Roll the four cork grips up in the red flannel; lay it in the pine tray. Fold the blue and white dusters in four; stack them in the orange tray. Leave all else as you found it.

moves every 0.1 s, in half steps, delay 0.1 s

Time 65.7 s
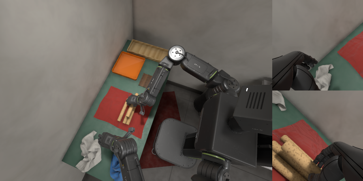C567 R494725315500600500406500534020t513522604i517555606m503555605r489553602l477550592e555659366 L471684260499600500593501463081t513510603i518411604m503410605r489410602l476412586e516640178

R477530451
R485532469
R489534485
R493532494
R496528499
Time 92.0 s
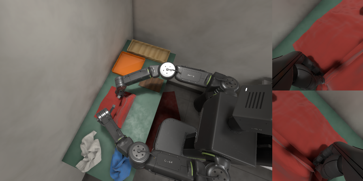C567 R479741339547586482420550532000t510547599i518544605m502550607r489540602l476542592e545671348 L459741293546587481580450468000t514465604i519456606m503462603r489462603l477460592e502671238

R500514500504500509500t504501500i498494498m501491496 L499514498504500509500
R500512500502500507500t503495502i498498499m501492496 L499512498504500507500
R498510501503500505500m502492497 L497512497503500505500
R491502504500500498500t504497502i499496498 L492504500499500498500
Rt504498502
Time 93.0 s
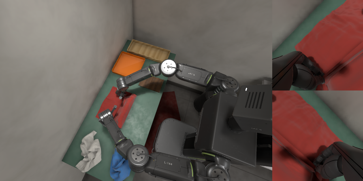C567 R479741339543589483417546533000t510547599i518544605m502550608r489540602l476541592e546669352 L459742293543589483582454467000t514465604i519456606m503462603r489462603l477460592e501670235

Rt505505498
Rt504506498i498492497m501489495
Rt504503499i498493497m501491495r500501501l500501500 L494504499502500500500
Rt503493503i499500499m501496497r500507501l499506500
R493504504t503481504i499508500m502503497r499515501l499514501
R493502504500500502500t503476505i499511500m502505497r500511500l500515500 L494504501
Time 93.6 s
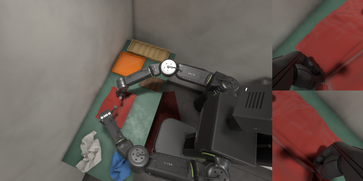C567 R479741339543589483417546533000t510547599i519544605m502551607r489544603l476545592e546669352 L460742293542589483583454467000t514465604i519456606m503462603r489462603l477460592e501670235

R490500506t504473506i499512501m501504498r501507499l501509499
Rr501504499l501504499
R489498503502500500500t500495500i500502500l501501500
R488494505502500500500t499501500
R486488507503500503500i500499500
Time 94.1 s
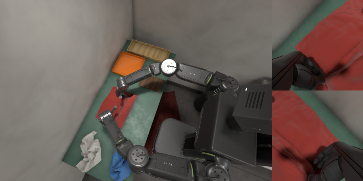C567 R479741340542589483417545533022t513521604i518556605m503556605r490555602l477557592e546669352 L459742293542589483583454467000t514465604i519456606m503462603r489462603l477460592e501670235

R485482511503500505500m500499500
R483478510t500501500
R483476510501500504500
R484476508502500507500
R491474504505500512500
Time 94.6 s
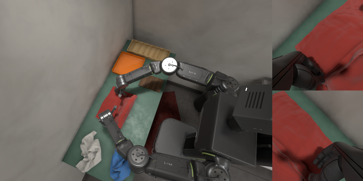C567 R477736341539591485416542533019t512523604i518555605m503555605r490556602l477557592e547667353 L459742293542589483583454467000t514465604i519456606m503462603r489462603l477460592e501670235

R499472498508500518500
R508470492510500525500
R514468487513500530500e550426566
R518468484513500532500e549426560
R519468482513500532500
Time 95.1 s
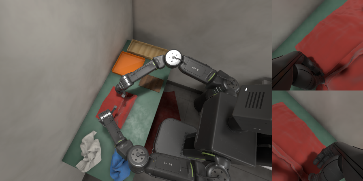C567 R478729341524597491410526536019t512523604i518555605m503555605r490556602l477557592e551659360 L459742293542589483583454467000t514465604i519456606m503462603r489462603l477460592e501670235

R519470482513500532500
R522474479513500532500
R523478473513500532500
R529486464513500530500
R532494454511500530500
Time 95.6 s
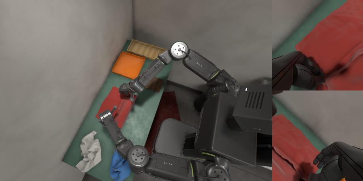C567 R483723337501600500407501537019t512523604i518555605m503555605r490556602l477557592e556649365 L459742293542589483583454467000t514465604i519456606m503462603r489462603l477460592e501670235

R537500449512500528500e520488519
R538504446512500528500e513494514
R538504446512500528500e508496508
R539506444510500527500e503504505
R535506449510500525500e501506504
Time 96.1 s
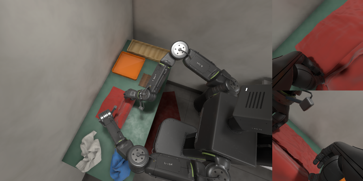C567 R490722327480598509409478536019t512523604i518555605m503555605r490556602l477557592e556648366 L459742293542589483583454467000t514465604i519456606m503462603r489462603l477460592e501670235

R529504458507500520500e501504502
R520504470506500516500
hold
hold
hold
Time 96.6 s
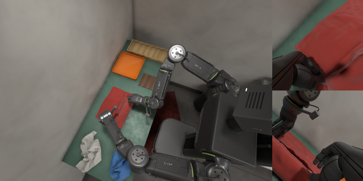C567 R495722320468594513413465535019t512523604i518555605m503555605r490556602l477557592e553651363 L459742293542589483583454467000t514465604i519456606m503462603r489462603l477460592e501670235

hold
hold
Rt512505500i501509501m500505502r500501501
Rt532519494i502533498m500516504r499511503l499504500
Rt541535481i504552486m500544500r498528501l496513499
Rt530546468i504550477m500563482r496550490l492531491
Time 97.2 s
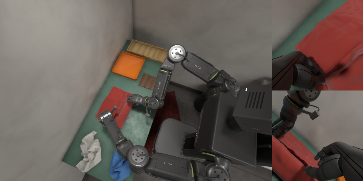C567 R495722320468594513413465535026t536534603i519578606m503567609r489563604l476560592e553651362 L459742293542589483583454467000t514465604i519456606m503462603r489462603l477460592e501670235

Rt503547463i502528483m501552477r497548482l491537483
Rt491531475i501511490l494529482
Rt492513489i500506494m500510491
Rt493504498m500503497r499508493l499506494
Rr499506494
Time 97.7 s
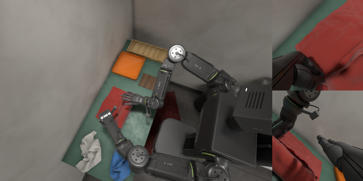C567 R495722320468594513413465535026t550585563i522619583m504629586r486617587l467601573e553651362 L459742293542589483583454467000t514465604i519456606m503462603r489462603l477460592e501670235

R496512493500496502500t497501500l500501499
R495520486501490504500
R497532479502484507500
R497540472503478511500t500501499
R498548467503476513500e503526511
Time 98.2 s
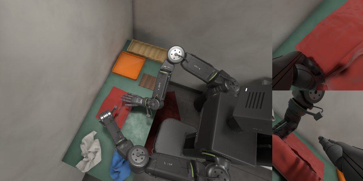C567 R495725318464593512412463530025t546587563i522621581m504629586r485622582l466603572e553653362 L459742293542589483583454467000t514465604i519456606m503462603r489462603l477460592e501670235

R496550464503474513500
R496550464503474513500e508540516
R496550466503474513500e515554522 Le498482501
R495550470503476513500e522564528
R496548476503480513500e524560529
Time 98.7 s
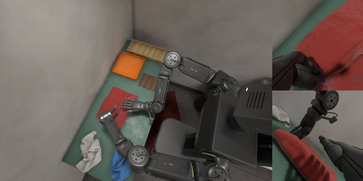C567 R495734311454589506412454513025t546588562i522621581m504629586r485622582l466603572e551662361 L459742293542589483583454467000t514465604i519456606m503462603r489462603l477460592e501670235

R492544482501484511500e524552527
R491540485500488508500e525546525
R490534489501492506500e525538525
R494528492501494504500e525530525
hold
